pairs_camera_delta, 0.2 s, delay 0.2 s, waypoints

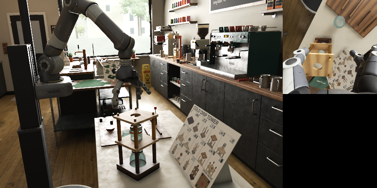R -68 25 1212, 5 97 25, 71 -21 67, 134, tips 0 -80 176, 30 124 157, 0 78 179, -30 125 157. Base. Camera 1427, -4 -97 -25

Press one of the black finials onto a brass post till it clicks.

position x=-18 y=+0 z=+52 rotation rx=+0.4 ry=+0.6 rz=+0.3 grip=-16 thumb thumb_x=+0 thumb_y=+7 thumb_z=+0 index index_x=+0 index_y=+1 index_z=+0 middle middle_x=+0 middle_y=-11 middle_z=+0 ring ring_x=+0 ring_y=-1 ring_z=+0 | base forward=+0 left=+0 turn_left=+0.0
